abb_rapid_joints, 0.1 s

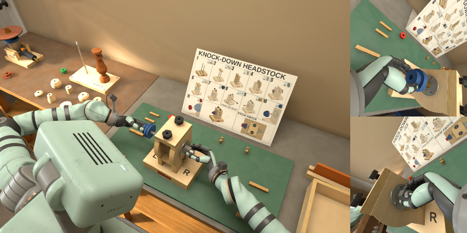R joints 46 56 -54 118 -141 10 -53, 460 -14 147, -12 99 6, 93 13 -34, 20, tips 13 22 104, 20 54 105, 5 56 105. L joints 38 80 -39 114 -68 39 -109, 468 178 146, -5 -100 -4, -65 0 76, 29, tips 12 -18 104, 20 -60 105, 5 -59 105. Torso joints 242. Base. Camera -18 -257 908, 58 36 -74, 50 -87 -3
T_ROB_R: MoveAbsJ [46.1,56.1,-54.4,117.8,-141.2,10.0,-52.6], vmax, fine, tool0;
T_ROB_R: g_MoveTo 20.2;
T_ROB_R: Set_thumb [13.3,22.4,104.3];
T_ROB_R: Set_index [20.2,54.4,104.6];
T_ROB_R: Set_middle [4.6,56.0,104.9];
T_ROB_L: MoveAbsJ [38.3,79.6,-39.3,113.8,-68.0,38.9,-108.5], vmax, fine, tool0;
T_ROB_L: g_MoveTo 29.0;
T_ROB_L: Set_thumb [11.6,-18.0,103.8];
T_ROB_L: Set_index [20.0,-60.1,105.1];
T_ROB_L: Set_middle [5.0,-59.0,105.4];
Set_torso [241.5];
Set_base [0.0,0.0,0.0];

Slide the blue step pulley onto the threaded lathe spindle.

T_ROB_R: MoveAbsJ [46.2,56.1,-54.6,117.7,-141.1,9.8,-52.5], vmax, fine, tool0;
T_ROB_R: g_MoveTo 5.2;
T_ROB_R: Set_thumb [14.0,39.2,99.3];
T_ROB_R: Set_index [19.2,48.8,102.8];
T_ROB_R: Set_middle [4.5,48.4,102.0];
T_ROB_L: MoveAbsJ [39.6,78.9,-40.7,114.5,-69.7,37.9,-106.0], vmax, fine, tool0;
T_ROB_L: g_MoveTo 14.5;
T_ROB_L: Set_thumb [13.1,-32.0,100.9];
T_ROB_L: Set_index [19.0,-52.3,104.1];
T_ROB_L: Set_middle [4.9,-51.1,103.0];
Set_base [0.0,0.2,0.0];
